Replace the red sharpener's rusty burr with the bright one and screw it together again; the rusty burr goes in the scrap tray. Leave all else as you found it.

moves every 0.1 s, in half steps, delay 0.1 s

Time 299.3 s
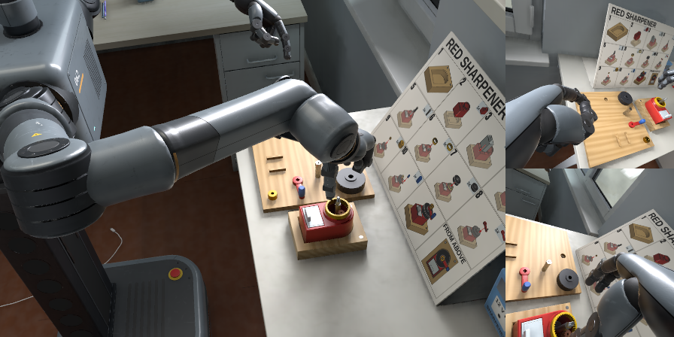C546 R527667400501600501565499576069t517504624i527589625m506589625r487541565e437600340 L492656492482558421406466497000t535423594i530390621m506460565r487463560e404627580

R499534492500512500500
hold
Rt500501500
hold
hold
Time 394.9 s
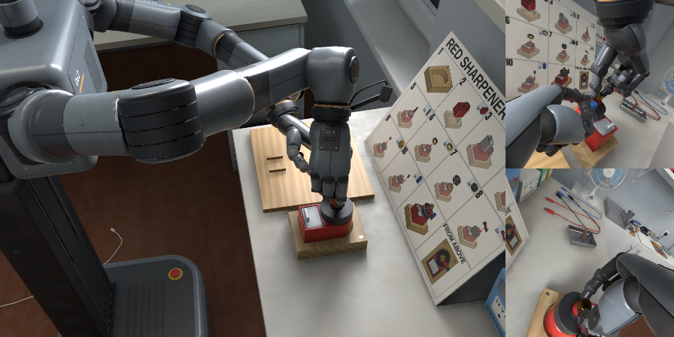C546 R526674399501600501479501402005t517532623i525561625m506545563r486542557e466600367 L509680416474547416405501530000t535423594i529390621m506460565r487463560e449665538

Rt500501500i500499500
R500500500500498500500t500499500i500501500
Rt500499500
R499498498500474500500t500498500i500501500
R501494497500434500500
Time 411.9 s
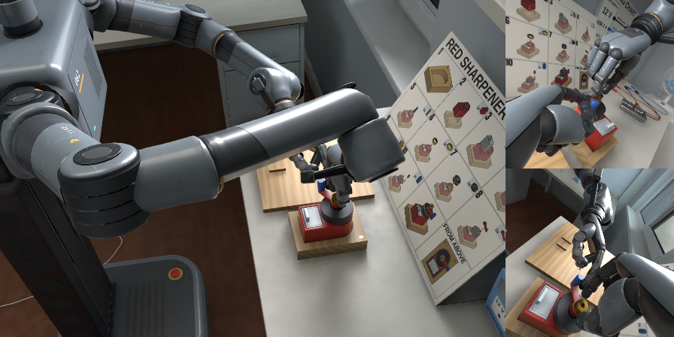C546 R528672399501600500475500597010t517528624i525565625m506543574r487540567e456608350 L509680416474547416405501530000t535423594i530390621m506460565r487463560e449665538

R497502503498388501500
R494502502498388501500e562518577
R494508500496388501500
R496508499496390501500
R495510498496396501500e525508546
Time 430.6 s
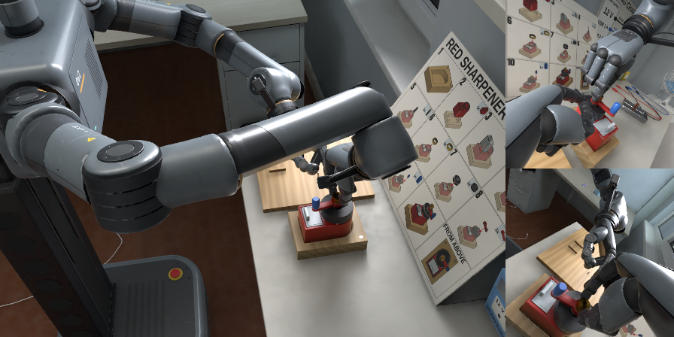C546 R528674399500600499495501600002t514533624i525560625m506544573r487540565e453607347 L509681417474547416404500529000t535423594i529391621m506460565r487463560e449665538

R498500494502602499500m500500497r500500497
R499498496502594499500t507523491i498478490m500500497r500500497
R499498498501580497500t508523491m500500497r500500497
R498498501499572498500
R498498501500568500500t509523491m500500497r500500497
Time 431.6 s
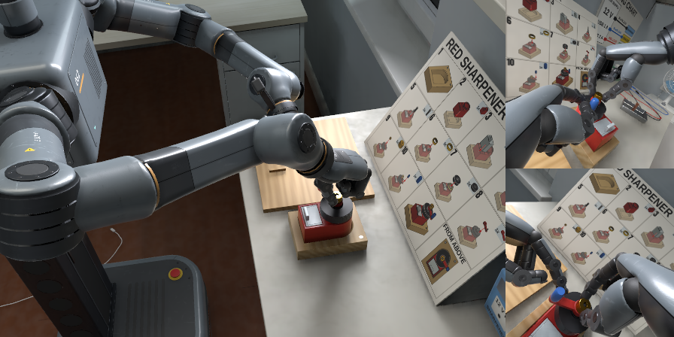C546 R527674398501600501594499534002t513533623i525559625m506544565r487541558e435603337 L509680417474547416404500529000t535423594i530390621m506460565r487463560e449665538

R500498500
hold
Li500501500
R500498500500506500500
R500500500500522500500 Li500502501
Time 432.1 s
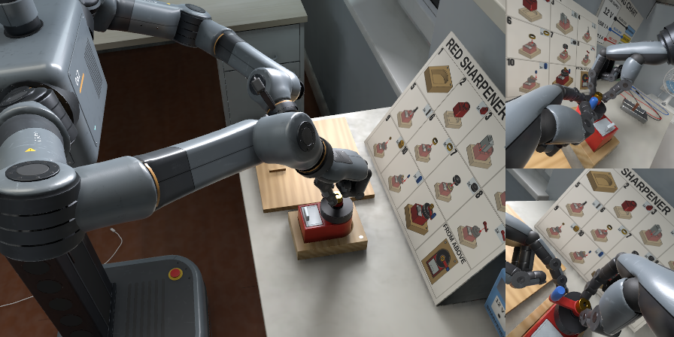C546 R528674398500600501595499532003t514533623i525559625m506545563r487542557e435603337 L509680417474547416404500529000t535423594i530389620m506460565r487463560e449665538

R498500501500538500500t510524491r500501499
R498500501500546500500
R498498501500542500500 Li500504502
R496500501500524500500t502515494
hold
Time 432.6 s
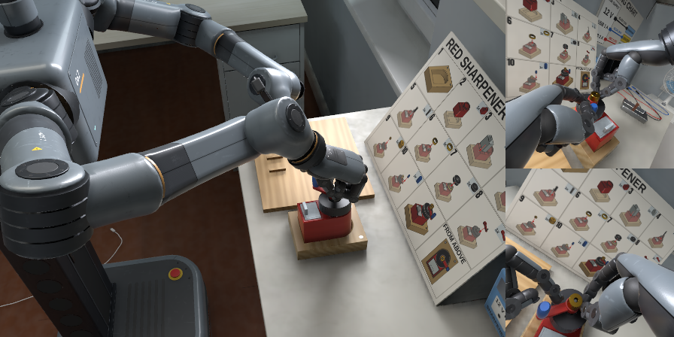C546 R527674398501600501600499499000t518543621i524552622m506545563r486543556e437603338 L509680417474547416404500529000t535423594i529390621m506460565r487463560e449665538

Rt499494503i501508503m500499512r500497511 Li500501500
Rt500497503
hold
Rt500503501 Li500499500
Rt501503499i500496499
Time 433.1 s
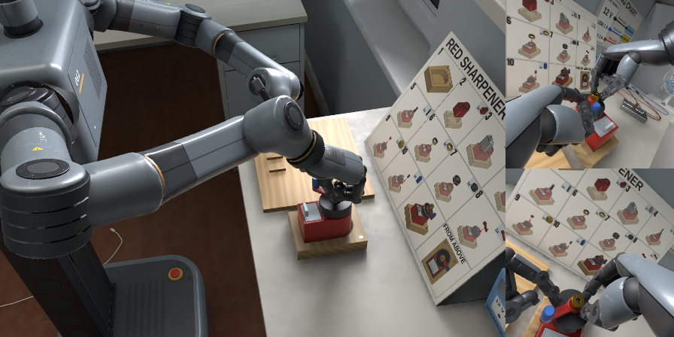C546 R527674398501600501600499499000t516540624i525559625m506544575r487540567e437604338 L509680417474547416404501529000t535423594i529391621m506460565r487463560e449665538

Rt501500499i500497499
Rt500492500i500502500
R501500502498498501500t500487501i501507501
Rt500488501i501507501
R500500500500498500500t500491500
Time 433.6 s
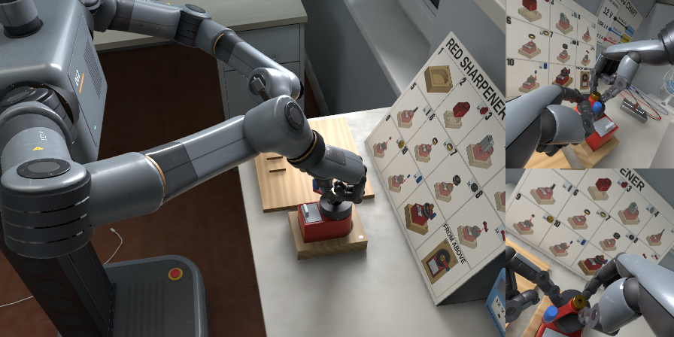C546 R527674398500600500600500500007t516530624i525563625m506544575r487540567e437603338 L509680417474547416404500529000t535423594i529390621m506460565r487463560e449665538

Rt500495500 L501498502
R498500501500504500500t500499500 L506486523
R498500501500508500500 L513472553
R499500503500508500500t500502500 L510464579501498504500
L498462594505494507500
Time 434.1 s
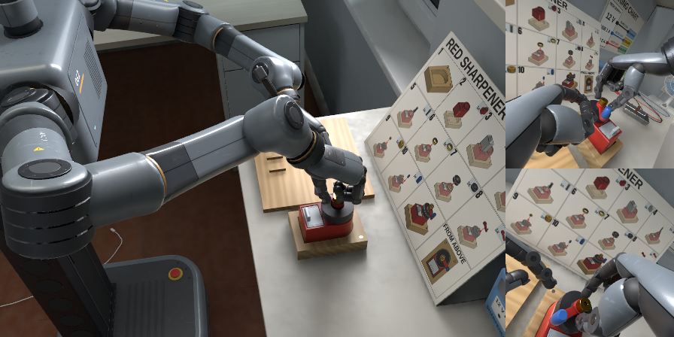C546 R527675398501600501600499496011t517527624i525565625m506544575r487540567e438603338 L511675427475547416404499528000t535423594i529390621m506460565r487463560e446663545

R500498500 L480462603507490512500
L467464608510488516500
L459466611511488517500e439438584
L457468611511486517500e429434579
L459468611511486517500e421438569
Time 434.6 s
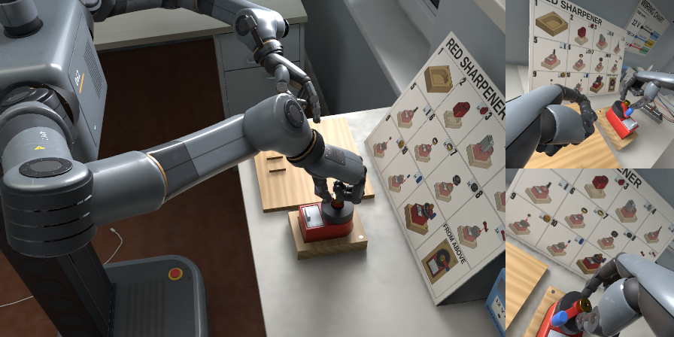C546 R527674398501600500600500496010t516528624i525565625m506544575r487540567e438604338 L503666456479552417402485516000t535423594i529390621m506460565r487463560e431648567

L461468610511486517500e417436558
L461468610511486517500
L461470610511486517500
L464472600508486516500
L469474586507488512500
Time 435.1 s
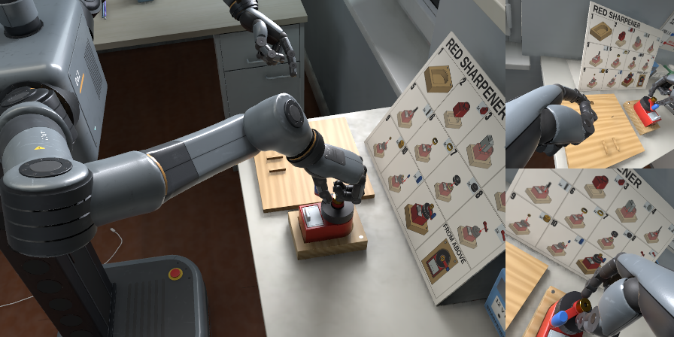C546 R527674398501600500600499496010t516528624i525565625m506544575r487540567e438604338 L493658486483556419405470499000t535423594i529390621m506460565r487463560e408630579

L482484556505494509500
hold
hold
hold
R500502500500502500500t501502500i500497500
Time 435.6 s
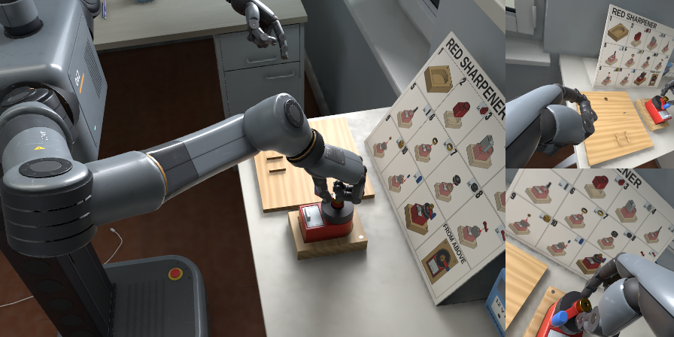C546 R527674398500600500600500496010t516528624i525565625m506544575r487540567e438604338 L491656493483558420406466496000t535423594i529390621m506460565r487463560e402625580

R499502498500504500500t500506500i499494500
hold
R500500500500494500500t500503500i500499500
R502500499500462500500t501505498i500494497m500500499r500500499 L500500500
R502500499500432500500t501510497i499489496m500500497r500500497e480496492
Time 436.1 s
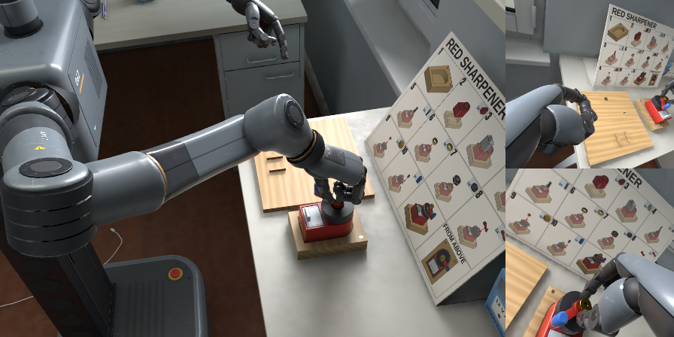C546 R527675398500600500600500506005t517531624i525562625m506544575r487540567e437604338 L491656493483558420406466496000t535423594i529390621m506460565r487463560e402625580

R502500499502422499500t502513496i499485495
R503498501502426499500m500500497r500500497
R503498501500430500500t503513496m500500497r500500497
R503500501500432500500i499487495m500500497r500500497
R503500503500430500500m500500497r500500497e529512511
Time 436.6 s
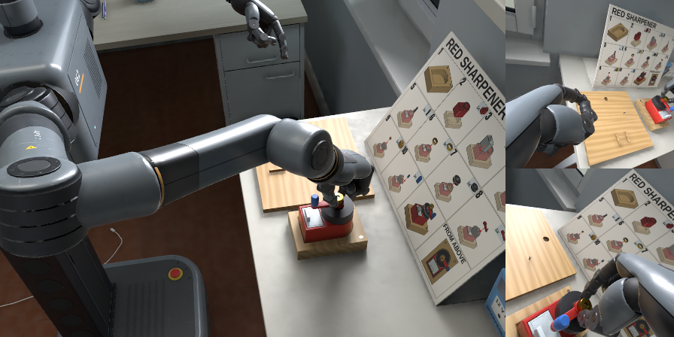C546 R528675398500600500573500568004t516532623i525560625m506544570r487540562e437602338 L491656493483558420406466496000t535423594i529390621m506460565r487463560e402625580

R501500504500426500500e538528510
R501500504500416500500m500500497r500501497
R501498504501404502500
R500498506501398502500m500500497r500501498
R500498506500398500500
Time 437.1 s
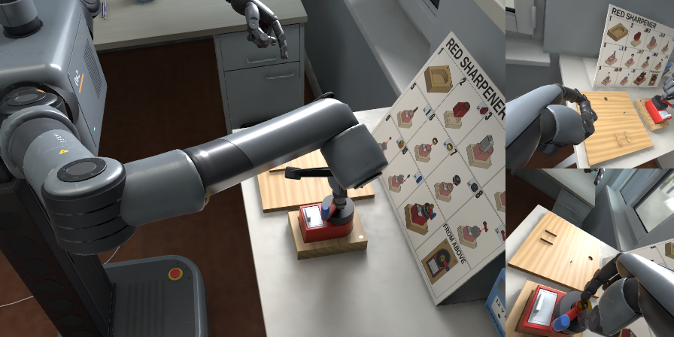C546 R528674399501600500500500600004t516531623i525560625m506544566r487541558e451610345 L491656493483558420406466496000t535423594i529390621m506460565r487463560e402625580

R498500505500400500500
R497500503498402501500m500501498r500501499
R496500501498406501500e561516569
R498498501496420501500
R498498501496454501500
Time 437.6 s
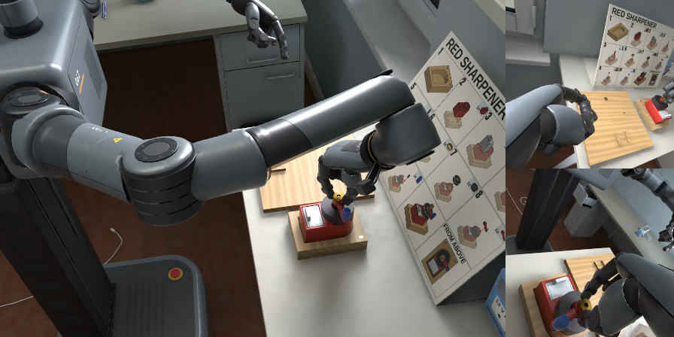C546 R527674400501600501424500565005t516531623i525560625m506545563r486542557e467616360 L491656493483558420406466496000t535423594i529390621m506460565r487463560e402625580

hold
hold
hold
hold
Rt504512497i499489496
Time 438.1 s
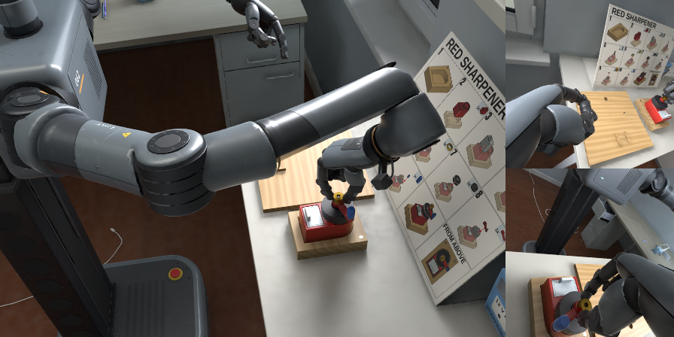C546 R527675400500600500420500560005t516531623i525560625m506545563r486542557e468616362 L491656493483558420406466496000t535423594i529390621m506460565r487463560e402625580

R501498502500498500500t502505499i500495499
R500498500t500499500i500501500
R500496500
R499476498t499499500i500501500
R500452494500504500500t500498500i500502500
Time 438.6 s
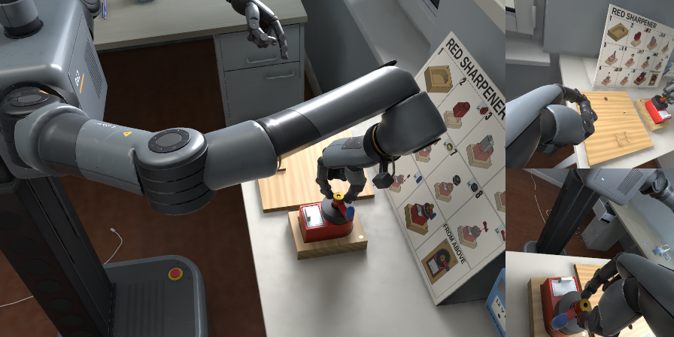C546 R527672400500600501419500559008t516530624i525562625m506545563r486542557e468616362 L491656493483558420406466496000t535423594i529390621m506460565r487463560e402625580

R500436470500516500500t500496500i500503500
R500430442500528500500t501491500i501509500m500499505r500499504
R504426416500538500500t501492500i501509500m500498507r500499505e466468464
R507426402500544500500m500499508r500499505e464468466
R506432404500544500500i500503500m500500506r500499505
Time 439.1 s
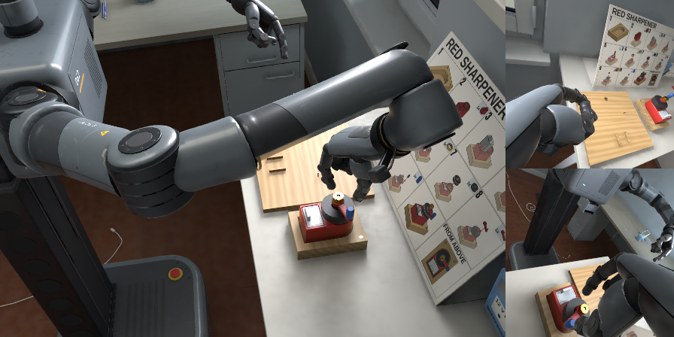C546 R528653383501600501439500579020t516521624i526572625m506543570r487541561e460608354 L491656493483558420406466496000t535423594i529390621m506460565r487463560e402625580

R504442418500538500500m500501505r500499505
R502466453501522502500
Rr500500502
hold
hold
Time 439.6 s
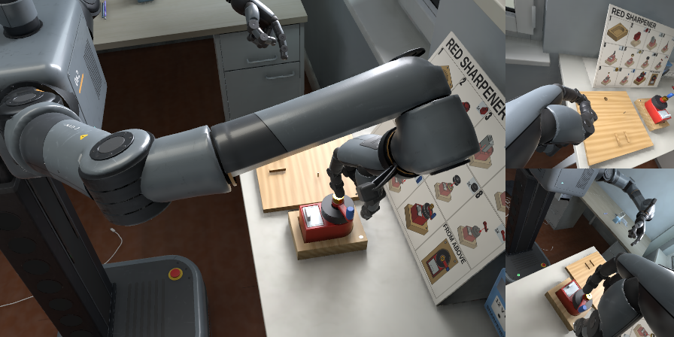C546 R528646372500600501454499589022t516520624i526573625m506544575r487540566e457607351 L491656493483558420406466496000t535423594i529390621m506460565r487463560e402625580

hold
hold
hold
hold
hold
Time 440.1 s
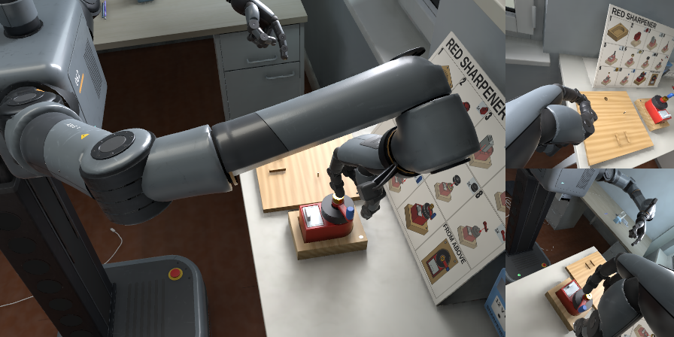C546 R528646372500600501454499589022t516520624i526573625m506544575r487540566e457607351 L491656493483558420406466496000t535423594i529390621m506460565r487463560e402625580

hold
hold
hold
hold
hold
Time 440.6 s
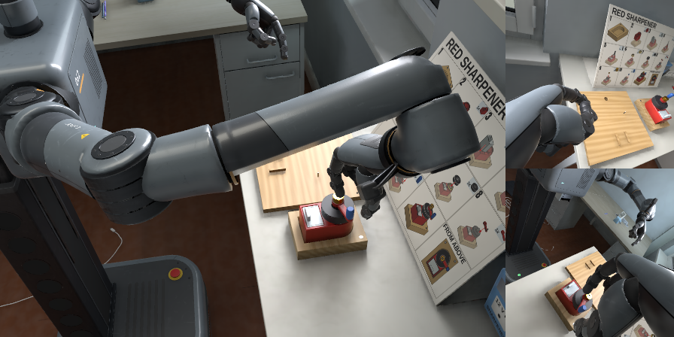C546 R528646372500600501454499589022t516520624i526573625m506544575r487540566e457607351 L491656493483558420406466496000t535423594i529390621m506460565r487463560e402625580

done
